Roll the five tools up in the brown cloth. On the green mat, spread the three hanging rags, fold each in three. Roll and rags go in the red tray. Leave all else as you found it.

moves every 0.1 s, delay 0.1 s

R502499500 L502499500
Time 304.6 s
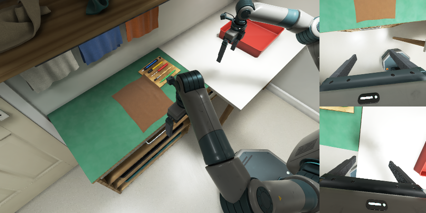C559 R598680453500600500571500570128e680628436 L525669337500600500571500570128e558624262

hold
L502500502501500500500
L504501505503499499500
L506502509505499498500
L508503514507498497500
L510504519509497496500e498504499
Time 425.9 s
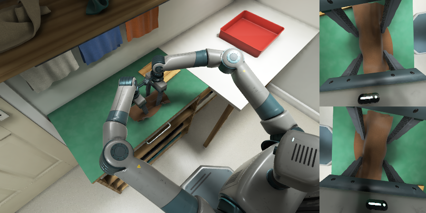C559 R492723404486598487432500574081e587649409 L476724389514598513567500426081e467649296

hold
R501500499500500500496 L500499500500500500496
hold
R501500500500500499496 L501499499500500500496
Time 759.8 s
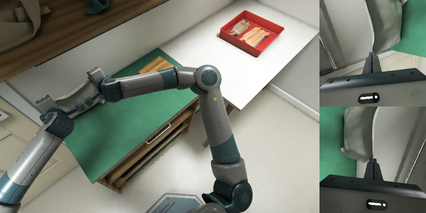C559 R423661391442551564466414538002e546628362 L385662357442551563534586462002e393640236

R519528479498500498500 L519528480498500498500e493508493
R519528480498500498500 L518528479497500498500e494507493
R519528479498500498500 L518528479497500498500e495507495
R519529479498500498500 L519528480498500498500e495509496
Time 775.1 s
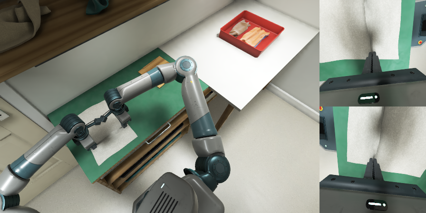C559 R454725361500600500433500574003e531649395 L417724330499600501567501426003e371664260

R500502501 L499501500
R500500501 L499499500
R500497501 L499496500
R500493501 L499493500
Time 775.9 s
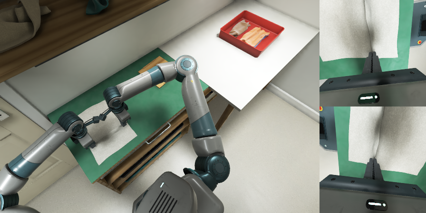C559 R453721362499600501433499574003e532647394 L417721331500600501567501426003e371662260

R497487503 L497487503
R498489502 L498489502
L499493501
R500496500
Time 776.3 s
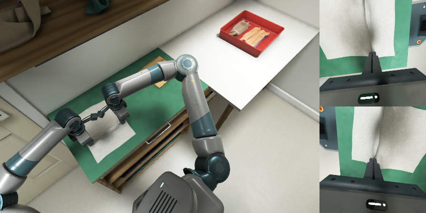C559 R452717363499600501433499574003e532645394 L416717332500600500567501426003e371660260

hold
hold
hold
R498497502 L498497502
R496494505501500501500 L496494505501500501500
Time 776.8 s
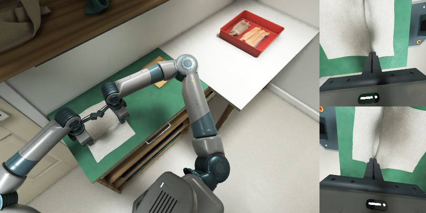C559 R452717363499600501433499574003e532645393 L416716332500600500567501426003e372660261

R493490510502500501500 L492490510502500502500
R490486513502500502500 L490487514503500502500
R488484515502500502500e496493496 L488485516503500502500
R487484516503500502500 L487484516503500502500
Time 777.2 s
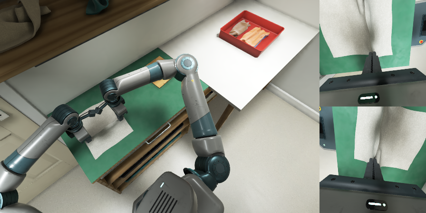C559 R449713367498600502433497574003e531644393 L413713336498600503567503426003e372658261

R487485517503500502500 L486485517502500503500
R487486517503500502500 L486486517502500503500
R487488518502500502500 L486488518502500502500e506493508
R486490518502500502500 L486489518502500502500
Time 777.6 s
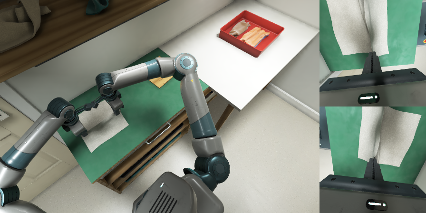C559 R445708373496600505433493574003e530642392 L408708342495600505567507426003e374656264

R486491518 L485491519502500502500
R486492518502500501500 L485492519502500502500
R486494519502500501500 L485494519
R485495519 L485495519
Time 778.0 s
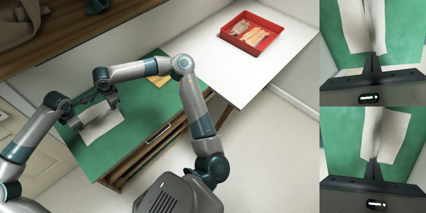C559 R440705380494600506433491574003e527642391 L402705349494600507567509426003e376654266

R486498518 L486498518
R487501517500500500500e486504497 L486501518500500500500
R488504516499500499500 L487504517499500499500
R488505516498500499500 L488505516
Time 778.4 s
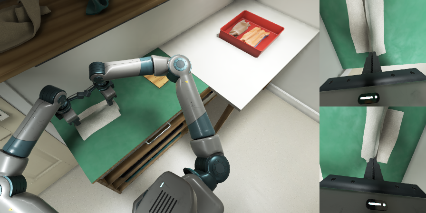C559 R435705386494600507433491574003e523643390 L397705356494600506567509426003e378655270

R488506516498500499500 L488506516499500499500
R488506516499500499500 L488506515499500499500
R489507514499500498500 L489507514498500499500
R490508512499500498500 L490508513498500498500
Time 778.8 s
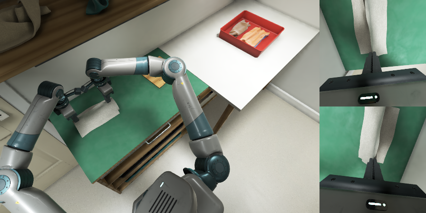C559 R430708392496600504433494574003e519645389 L393707362496600504567506426003e381657276

R492509510498500498500 L491509511498500498500
R493509510498500498500 L492510510498500498500
R494510509498500498500 L493510509498500498500
R494510508498500498500 L494510509498500498500
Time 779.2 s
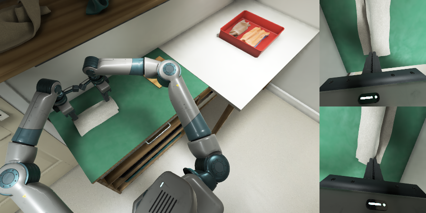C559 R427711396499600501433498574003e513649388 L390711366499600501567502426003e384659280

R494510508498500498500 L493510508497500498500
R494511507498500498500 L494511508497500498500
R495510506498500497500 L495510506498500498500
R496509505498500498500 L496510505498500498500
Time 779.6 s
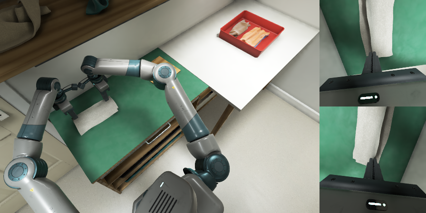C559 R425715399502600498433503574003e509652387 L387715369502600498567497426003e388661286

R497508504498500498500 L497508503498500498500
R498509504498500498500 L497508503498500498500
R498509503498500498500 L498508503498500499500
R497508503498500498500e483507493 L497509503498500499500
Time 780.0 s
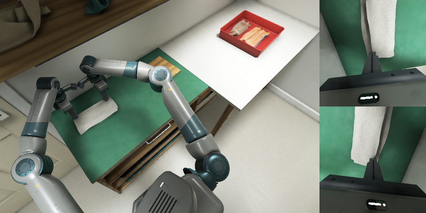C559 R424718401505600495433507574003e504655386 L386718371505600495567493426003e391664289

R498507502498500498500 L498507502498500499500
R499505502 L499505501498500499500
R500503501499500499500 L499502500
hold
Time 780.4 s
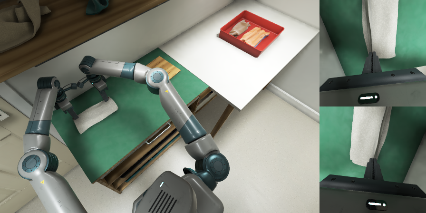C559 R423721402507600493433510573003e501657384 L385721372507600493567490426003e394665293

hold
hold
hold
R500499500501500500505 L500500500501500500506
R499500501502500501516 L499500501502499501516
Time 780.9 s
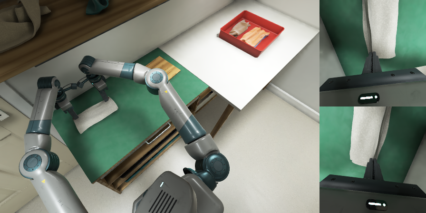C559 R423721402507599492433510573003e500657384 L385721372506599492567490426003e394665293

R497500502503500502500 L498501502503499502500
R496500504503501503500 L496501504503500503500
R495500505504501504500 L495501505504500503500e500499500
R494500507505500505503 L494501507505500504503
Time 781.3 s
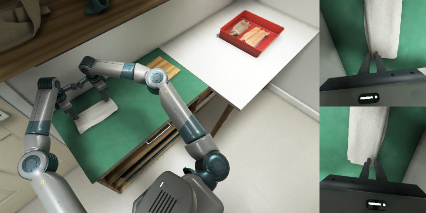C559 R422722403505600495433507574019e501657384 L384722373505600495567493426019e393666292

R493500508506500506500 L493500507506500505500
R493498508507500506504 L492498507507500506505
R495492505506500505500 L495492505506500505500
R497486502504500504505 L498486502505500504504
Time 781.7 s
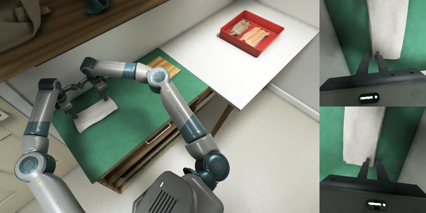C559 R419722406499600501433498574026e503657386 L382722376499600501567502426027e392665290

R501481498503500503500 L502481498
R504480494502500503503 L505480494502500502503
R510483487e512487503 L511483488
R515488481500500500503 L516487482501500501503
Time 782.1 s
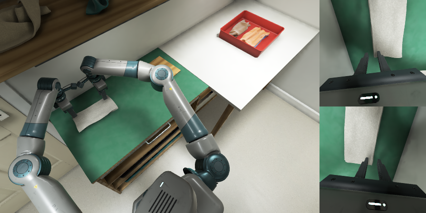C559 R419717406495600506433492574034e506653386 L381717376495600506567507426034e389662288

R518491476 L520491478500500500500
R519492474499500499503 L521493476500500499504e487496484
R519493474 L522493476e489495486
R519493475 L522493477499500499500e491495487
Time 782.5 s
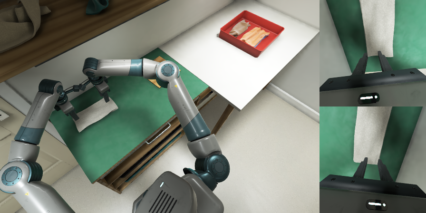C559 R424713399495600506433492574040e513649388 L387713370494600507567509426041e385660281

R516494478 L519494480
R513495482 L514496484499500499500
L508498490
R504498495499500499503 L504498495
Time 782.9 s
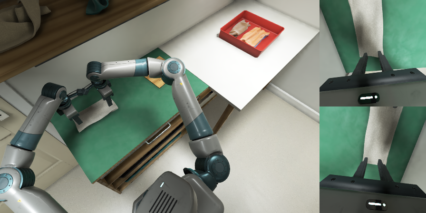C559 R430711391495600506433492574040e518647390 L394711363495600506567508426041e381658276

hold
hold
L501499499
hold
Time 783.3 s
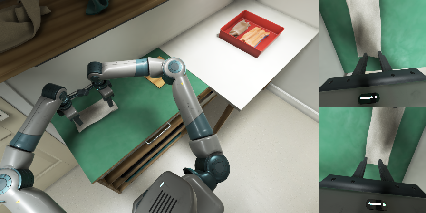C559 R430711390496600505433493574043e519646390 L395711362495600506567507426041e381658276

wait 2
R501502497 L502502498
R502505496 L503505496
R503509495 L505509494
R504511494 L506511493
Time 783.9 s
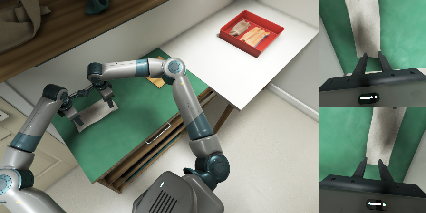C559 R431712390496600505433493574043e519647390 L395712361495600506567507426041e381658276

R505513493 L507513492
R506514493 L508514492
R505514494 L507514492
R504513494 L506513494499500499500
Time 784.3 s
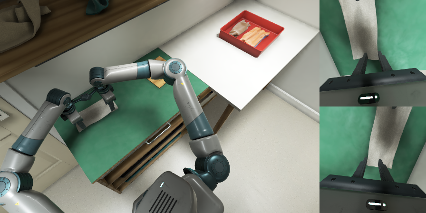C559 R432717388496600505433493574043e520649391 L398717359495600506567507426041e379661274

R503511496e500504501 L504511495
R502509498 L502509497
R501508499 L501508498500500500500
R500507499 L500507499
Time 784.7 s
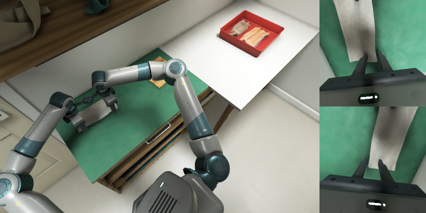C559 R433721387496600505433493574043e521650392 L399721358496600505567506426041e378663273

R500506499 L500506500
R500504500 L500505500
hold
R500501499
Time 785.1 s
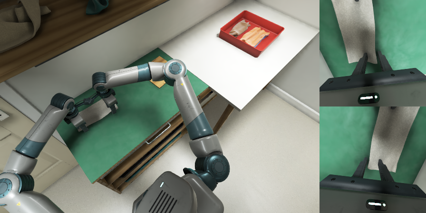C559 R433724387496600505433493574043e520651392 L399724358496600505567506426041e378665273

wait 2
R501499499
hold
R501500499
L501500499
R500502500 L501501499
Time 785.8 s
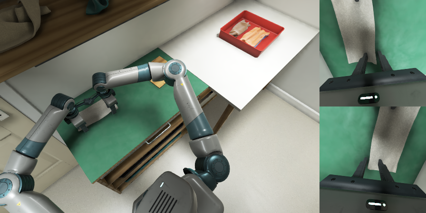C559 R433724387496600505433493574043e520652392 L399724358496600505567506426041e378665273

R500503500 L500502499
R500503500 L500502499
R501503499 L500502499
hold
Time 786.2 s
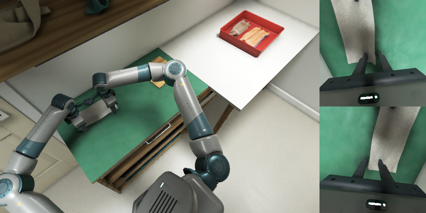C559 R433724387496600505433493574043e520652392 L399724358496600505567507426041e378665273

hold
R500502500501499500495 L500502500500500500497
L499502501
R499502501501500501490 L498502502500500500495
R498502502500500501500 L498501502
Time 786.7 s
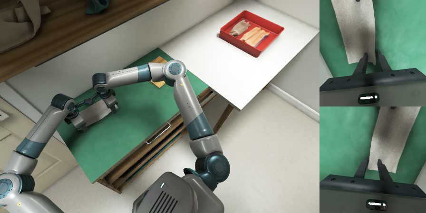C559 R433724387496600505433493574038e520652392 L399724358496600505567507426038e378666273

R497502503500500501496 L498501502500500500495
R497502504 L498502502
R497501503501500500495 L498502502500500500496
R497501503 L498501502
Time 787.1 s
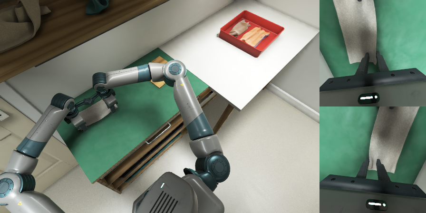C559 R432725387495600505433493574029e520653392 L398724359495600505567507426028e378666274

R498501503500500500495 L498502502500500500496
R498501503 L498501502
L498501501
R499502502
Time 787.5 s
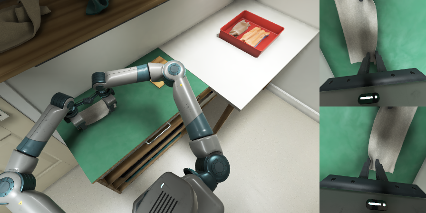C559 R431725388495600505433493574020e519653392 L397724360495600505567507426020e378666274

hold
hold
hold
R499501502501500500490 L498502501500500500490
R498501503501500500490 L497502503500500500490
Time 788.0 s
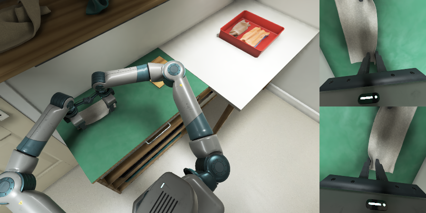C559 R431725388495600505433493574019e519653392 L397724360495600505567507426020e378666275

R497502504500500500495 L496502504500500500494
R497502504500500500495 L496502504500500500495
hold
hold
